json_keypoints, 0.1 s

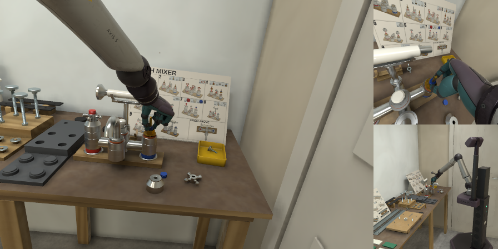R 642 -14 131, 18 25 -95, 87 -49 3, 6, tips 14 31 124, 16 60 126, 6 45 64, -10 41 57, -21 41 52. Base. Camera 35 -284 407, 90 23 -36, 29 -95 12
{"arm": {"points": [620.5, -44.6, 245.1, 630.1, -7.6, 130.7, 652.9, -20.6, 131.4], "thumb": [14.1, 31.2, 123.7], "index": [15.5, 59.7, 125.8], "middle": [6.5, 45.1, 63.9], "ring": [-9.9, 41.5, 56.9], "little": [-21.4, 40.6, 51.7]}, "base": [0.0, 0.0, 0.000]}

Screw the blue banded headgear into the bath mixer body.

{"arm": {"points": [611.7, -33.8, 243.6, 634.4, -4.4, 129.1, 648.1, -19.0, 129.8], "thumb": [17.7, 43.9, 120.6], "index": [18.4, 44.6, 120.0], "middle": [6.5, 45.5, 63.1], "ring": [-10.0, 41.6, 56.7], "little": [-21.3, 41.4, 51.0]}, "base": [0.0, 0.1, 0.000]}
